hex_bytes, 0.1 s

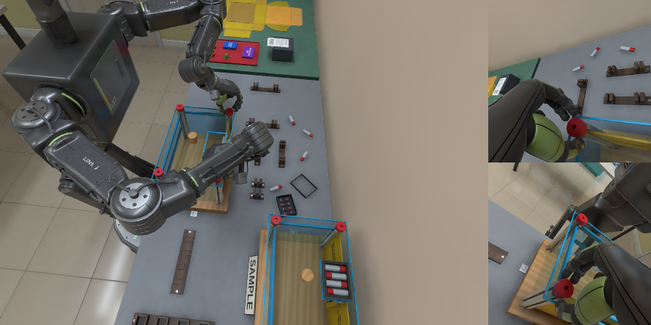R -63 678 396, 0 100 1, -98 -1 19, 31, tips 14 24 124, 23 70 125, 6 70 125, -10 40 66, -21 39 60. L -35 677 675, 1 100 -1, -87 0 -50, 31, tips 15 -24 125, 23 -70 125, 6 -70 125, -10 -40 66, -21 -40 60. Base. Camera 892, 2 83 55, 100 -3 0

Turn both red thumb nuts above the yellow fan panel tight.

800800800800800800B178108127FF8007E08008077EB8008008008008008008008008008007F67FF809B307FF7DA8007F781B80680081D806800800800800800800800800800
